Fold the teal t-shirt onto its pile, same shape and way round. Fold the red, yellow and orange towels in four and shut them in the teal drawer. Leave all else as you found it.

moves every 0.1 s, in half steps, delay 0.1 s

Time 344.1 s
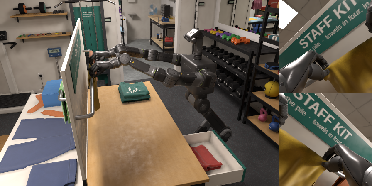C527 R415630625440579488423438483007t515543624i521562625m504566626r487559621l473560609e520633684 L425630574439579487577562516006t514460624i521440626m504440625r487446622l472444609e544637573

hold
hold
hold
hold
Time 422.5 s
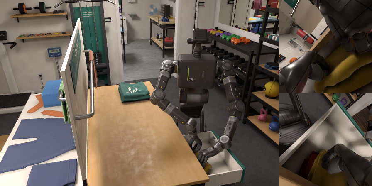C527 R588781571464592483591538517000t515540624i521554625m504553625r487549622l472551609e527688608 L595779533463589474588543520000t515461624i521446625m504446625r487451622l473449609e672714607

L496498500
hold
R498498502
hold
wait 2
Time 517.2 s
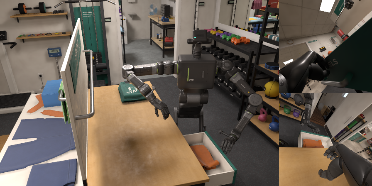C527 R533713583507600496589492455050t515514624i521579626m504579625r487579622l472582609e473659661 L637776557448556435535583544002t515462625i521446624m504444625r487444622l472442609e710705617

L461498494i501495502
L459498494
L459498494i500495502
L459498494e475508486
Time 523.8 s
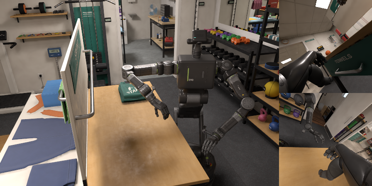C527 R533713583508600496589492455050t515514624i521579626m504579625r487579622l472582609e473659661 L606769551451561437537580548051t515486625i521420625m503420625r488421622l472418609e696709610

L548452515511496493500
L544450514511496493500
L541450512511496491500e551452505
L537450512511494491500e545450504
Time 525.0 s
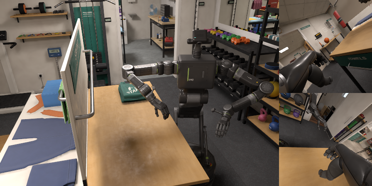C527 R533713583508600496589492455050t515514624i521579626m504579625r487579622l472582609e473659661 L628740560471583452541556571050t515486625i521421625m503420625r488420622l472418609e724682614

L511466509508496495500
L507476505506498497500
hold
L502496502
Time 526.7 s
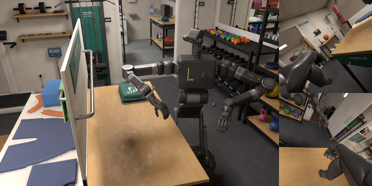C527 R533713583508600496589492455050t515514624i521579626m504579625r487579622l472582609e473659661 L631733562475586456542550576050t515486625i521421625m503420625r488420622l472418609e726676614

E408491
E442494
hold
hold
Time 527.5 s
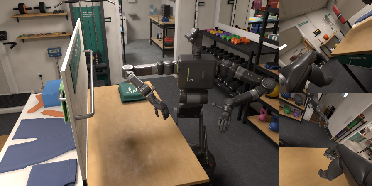C527 R533713583508600496589492455050t515514624i521579626m504579625r487579622l472582609e473659661 L631733562475586456542550576050t515486625i521421625m503420625r488420622l472418609e726676614

hold
hold
hold
hold
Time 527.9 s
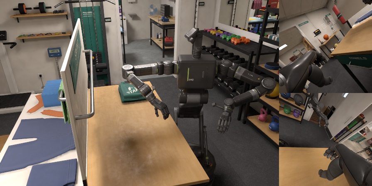C527 R533713583508600496589492455050t515514624i521579626m504579625r487579622l472582609e473659661 L631733562475586456542550576050t515486625i521421625m503420625r488420622l472418609e726676614

hold
hold
hold
hold
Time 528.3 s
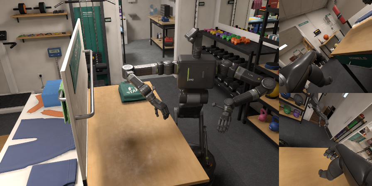C527 R533713583508600496589492455050t515514624i521579626m504579625r487579622l472582609e473659661 L631733562475586456542550576050t515486625i521421625m503420625r488420622l472418609e726676614

done
